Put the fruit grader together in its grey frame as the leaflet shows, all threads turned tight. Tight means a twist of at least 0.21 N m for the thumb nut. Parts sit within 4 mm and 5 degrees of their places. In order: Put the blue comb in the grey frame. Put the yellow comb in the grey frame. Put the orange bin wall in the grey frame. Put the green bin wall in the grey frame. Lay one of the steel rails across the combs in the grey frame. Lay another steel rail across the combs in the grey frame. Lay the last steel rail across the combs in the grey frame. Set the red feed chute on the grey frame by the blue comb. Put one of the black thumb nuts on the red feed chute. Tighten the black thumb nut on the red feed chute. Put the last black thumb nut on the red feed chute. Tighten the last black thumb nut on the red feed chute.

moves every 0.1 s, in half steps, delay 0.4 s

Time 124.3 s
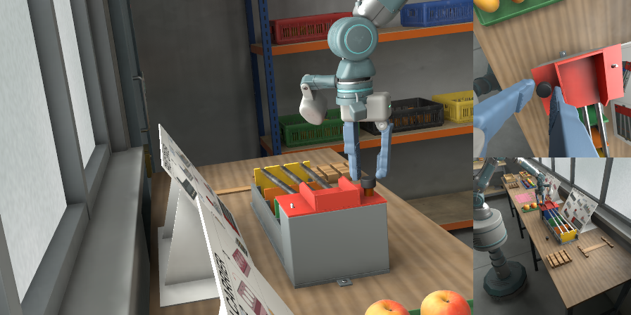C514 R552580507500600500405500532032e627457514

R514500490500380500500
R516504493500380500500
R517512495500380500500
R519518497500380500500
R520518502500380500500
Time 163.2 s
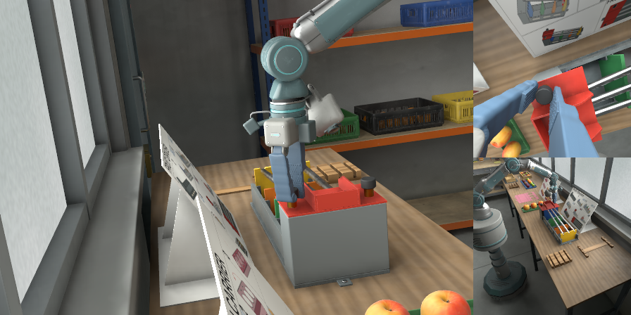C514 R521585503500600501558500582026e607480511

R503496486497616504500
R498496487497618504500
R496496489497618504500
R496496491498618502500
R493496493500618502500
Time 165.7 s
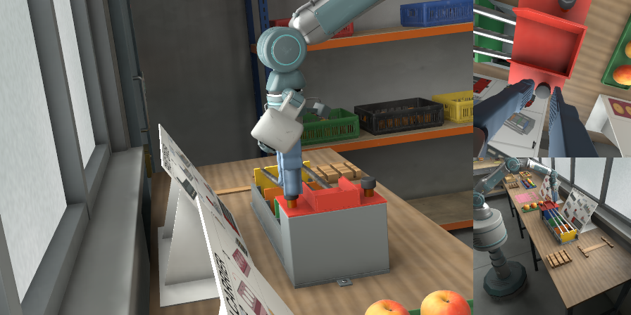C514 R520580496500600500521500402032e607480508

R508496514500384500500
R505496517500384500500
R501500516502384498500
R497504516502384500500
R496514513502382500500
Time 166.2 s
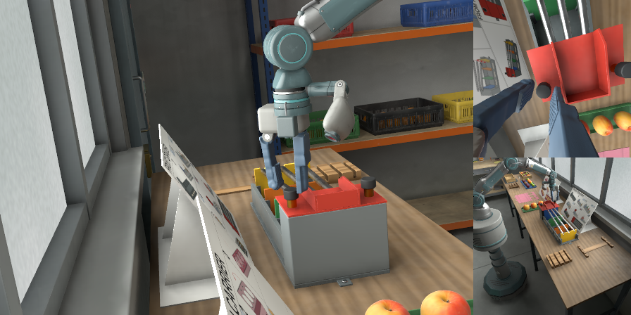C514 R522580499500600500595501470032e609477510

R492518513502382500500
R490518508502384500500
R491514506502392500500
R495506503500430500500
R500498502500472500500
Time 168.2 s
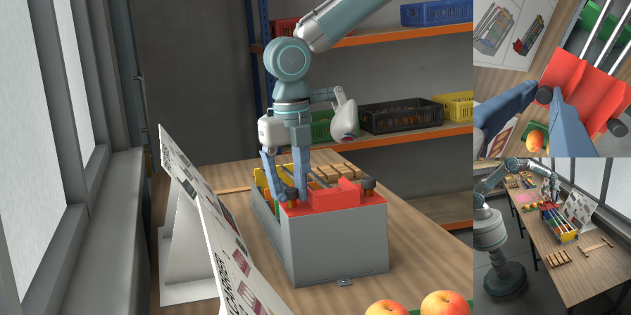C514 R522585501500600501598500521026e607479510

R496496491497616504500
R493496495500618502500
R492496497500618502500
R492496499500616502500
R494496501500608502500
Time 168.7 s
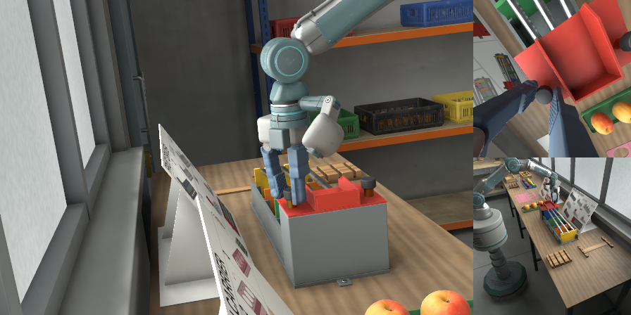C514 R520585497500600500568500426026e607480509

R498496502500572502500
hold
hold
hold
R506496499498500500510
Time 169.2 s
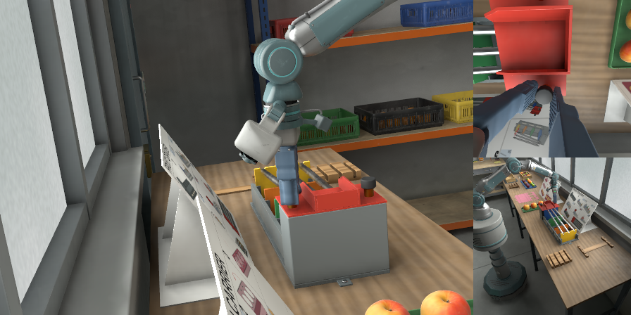C514 R517585497500600500475500403026e605483509

R506496499498500500506
hold
hold
R504488499500474500500
R511468496502430500500
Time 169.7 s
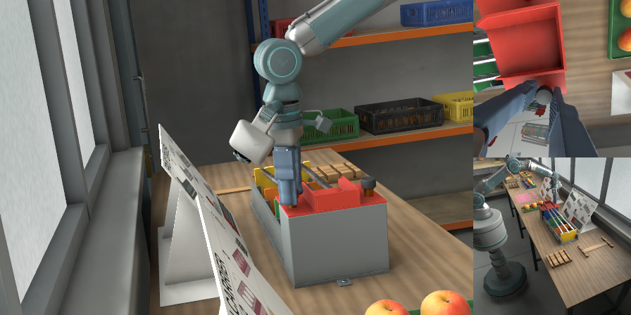C514 R517585497500600500469500405032e605484509

R517462495502396500500
R520474502500384500500
R519494509500384498500
R514498513500384498500
R514498511502384500500
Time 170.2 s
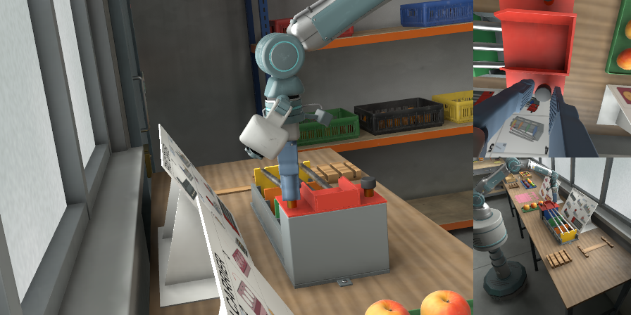C514 R518582496499600500501500400032e606482508

R512496512502384500500
R510496514502384500500
R505498517500384498500
R503500517500382498500
R499502516502382498500
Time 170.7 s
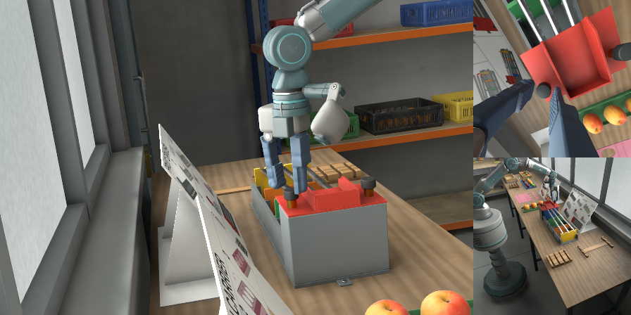C514 R522580498499600500587501451032e609477509

R495506515502384500500
R494516513502384500500
R490518510500384500500
R489516506500384500500
R493510505502408500500
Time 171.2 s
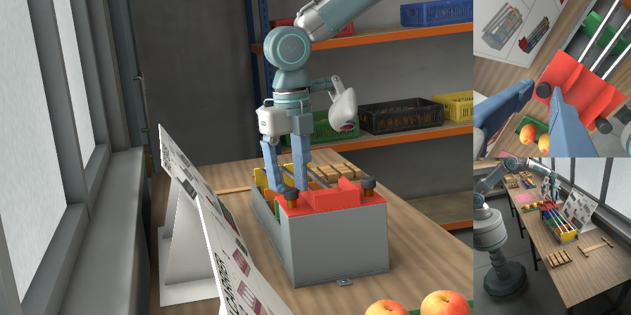C514 R522581502500600500586500551032e609477511

R498502502502452502500
hold
R504496501500500500500
hold
hold
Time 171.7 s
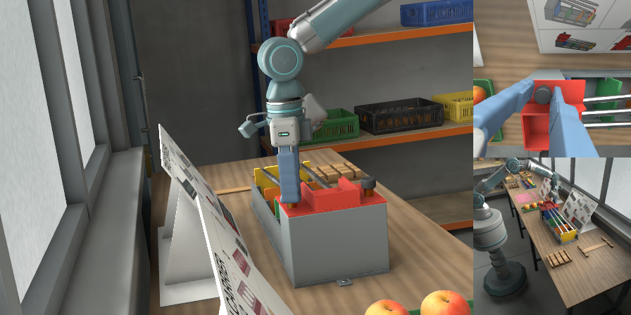C514 R519585504500600500511500599032e606481512

R504498499500500500468
R505498497500508500500
R509496496500546502500
R513496496498590502500
R516496493498612502500
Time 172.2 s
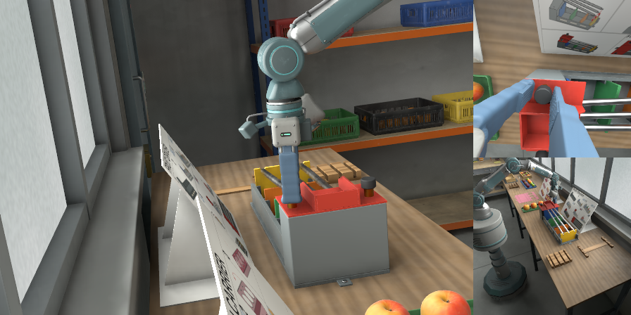C514 R519585504500600500510500600032e606481512

R514496490498616500500
R512496490498616502500
R510496488496618501500
R506496487496618501500
R504496487496616501500
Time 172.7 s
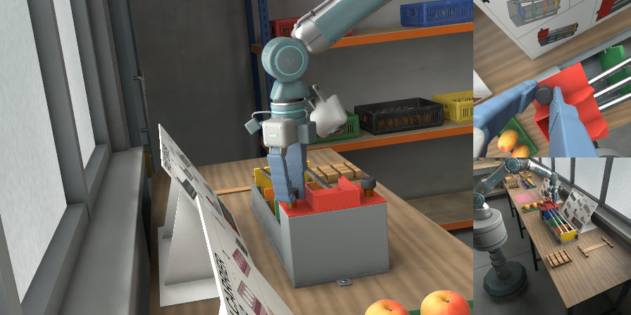C514 R521585502499600501566500575026e607480511

R502496488498616502500
R500496488498616502500
R498496489497616504500
R496496491499618504500
R493496495500618502500
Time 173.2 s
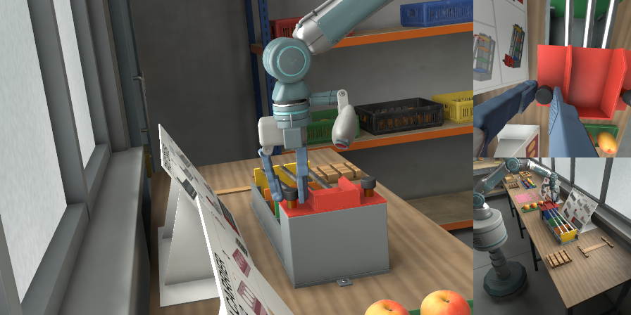C514 R522585499500600501598500480026e607480510

R492496497500618502500
R492496499500616502500
R494496501500608502500
R498496502500570502500
R502496500500530502500
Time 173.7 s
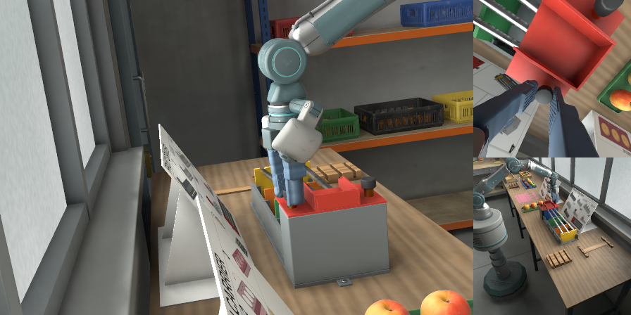C514 R519585497500600500532500405026e606482509

hold
R506496499
R506496499498498500510
R506496499498498500506
hold
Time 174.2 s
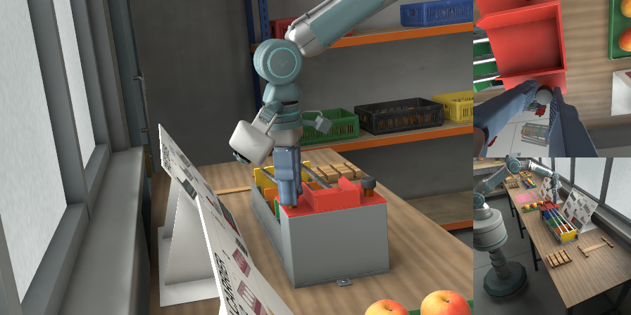C514 R517586497499600500469500405026e605484509

R506496501500500500500
R504494501500492500500
R509478498500454500500
R515462495500412500500
R519466497500388500500
R520486504502382500500
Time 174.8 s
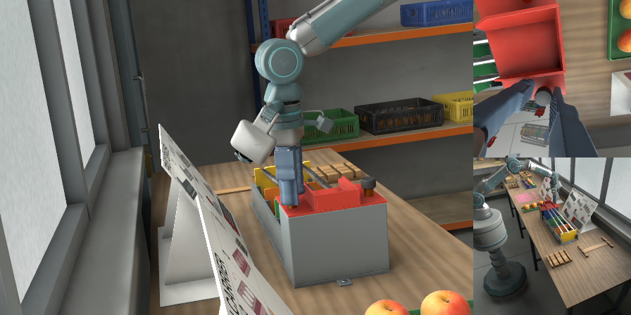C514 R518585497500600500470500405032e605483509

R514496511502382500500
R514498513502384498500
R512496514500384498500
R512496514500384498500
R507496516500384500500
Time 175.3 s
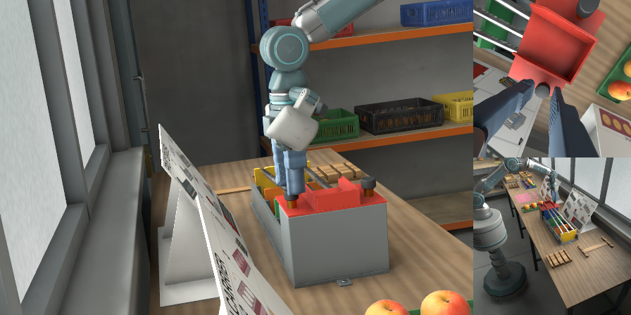C514 R520580496499600500541500409032e608479508

R503498515502384500500
R501500516502384500500
R499504516502382498500
R495512515502382498500
R492520511502384500500
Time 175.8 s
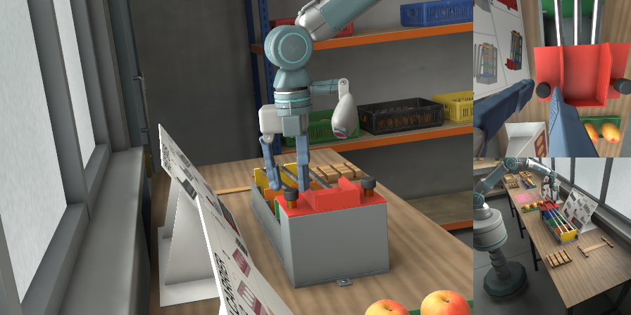C514 R522580500500600500600500490032e609476510

R488518508500384500500
R491514506500392500500
R495506503500430500500
R500500500502472502500
hold
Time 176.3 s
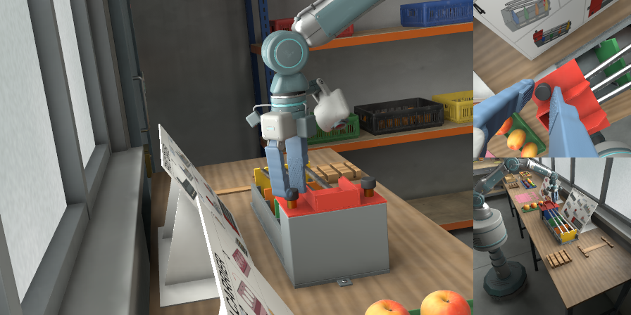C514 R521583503500600500558500581032e607479512

hold
R504496501500502500468
R504496499500508500500
R509496496498546500500
R513496496498590500500
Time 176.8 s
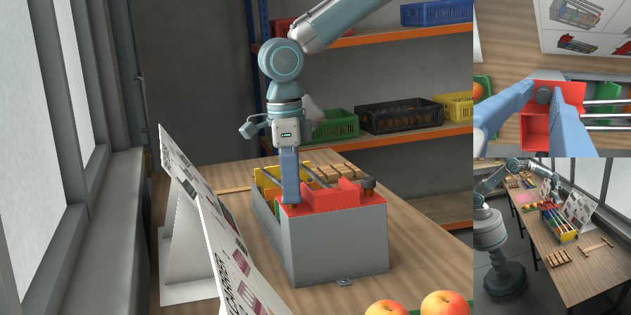C514 R519585504500600500509500600032e606481512

R516496493498612502500
R514496492498616502500
R512496490498616502500
R510496490496616501500
R506496487496618501500
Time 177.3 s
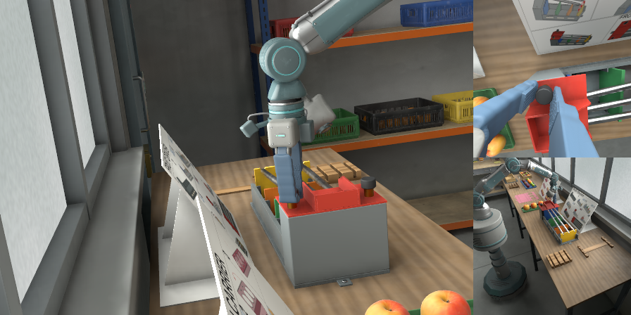C514 R520585503500600501540500592026e606481512

R504496487498618502500
R502496488498616502500
R500496488497616504500
R498496489497616504500
R496496491498618502500
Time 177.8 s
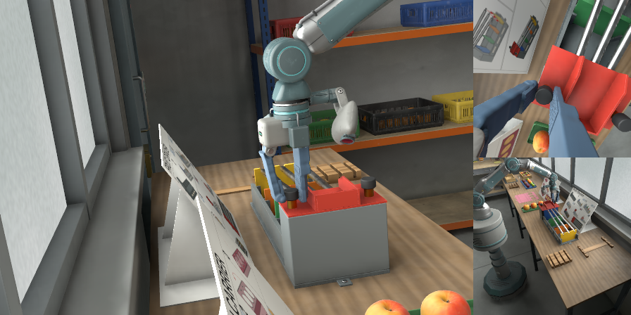C514 R522586500500600501599500511026e607479510

R495496495500618502500
R492496497500616502500
R494496499500616502500
R494496501500610502500
R498496502500572502500
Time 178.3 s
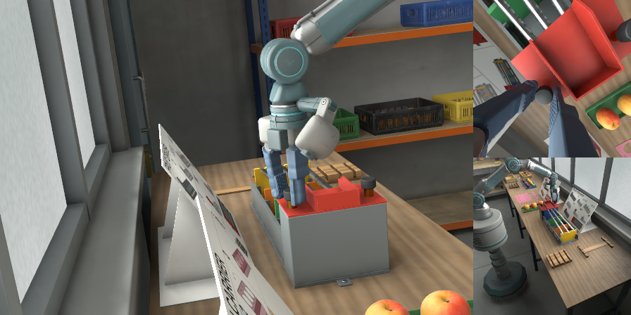C514 R520586497500600500559500420026e606481509

hold
hold
R506496499500500500500
hold
R506496499500500500510
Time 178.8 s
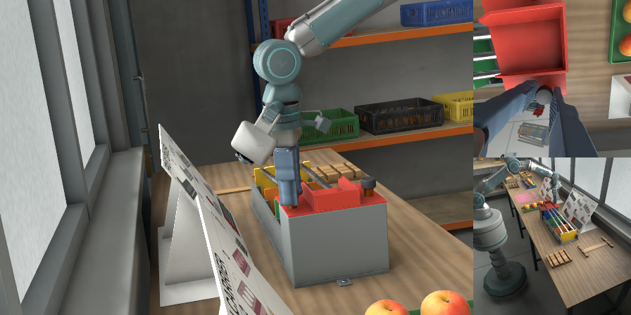C514 R517586497500600500472500404026e605484509

R506496499500500500506
hold
hold
R504492501500492500500
R509478498500454500500
R513464494500412500500
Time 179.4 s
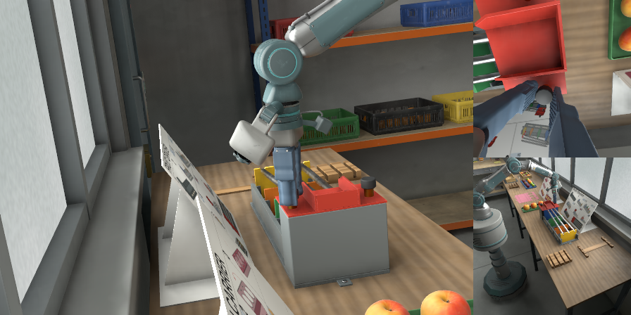C514 R517586497500600500469500405031e605484509

R519468497500390500500
R519486506500386498500
R514496511500386498500
R514498511500386500500
R514498513502386500500
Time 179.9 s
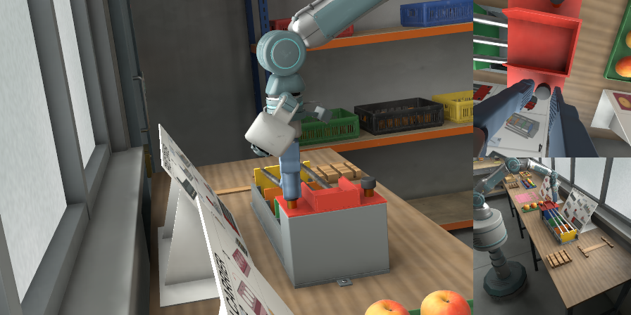C514 R519581496499600500511500401032e607481508

R512496514502386500500
R507496516502386500500
R503496515500386498500
R501496516502386498500
R499498516502386500500
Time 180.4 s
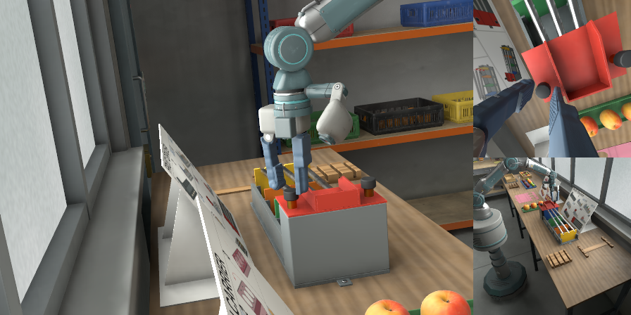C514 R522581498499600500590501457032e609477509

R496502513500388500500
R494510511500394500500
R495520507502432500500
R500524502502472500500
R504516499
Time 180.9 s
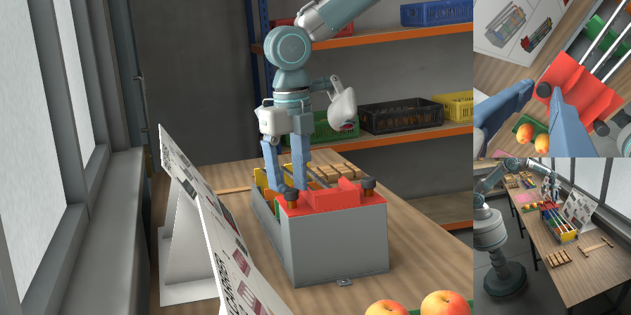C514 R522581502499600500583501555032e609477511

hold
hold
hold
hold
R502498498500502500468
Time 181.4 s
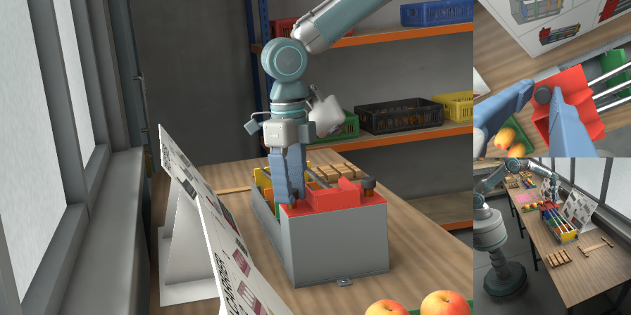C514 R521586503500600500554500584032e607480512

R505498497500508500500
R507498493500548500500
R512496492498592502500
R510496488498616502500
R508496487498622502500
R506496487498622502500
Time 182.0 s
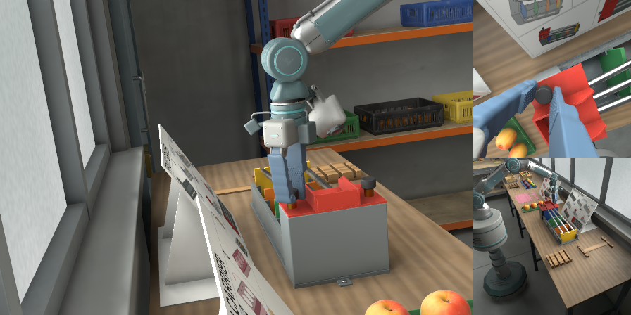C514 R521586503500600500557500582027e607480511

R503496486498622502500
R500496488498622502500
R498496489497622504500
R496496491497620504500
R493496493499622504500
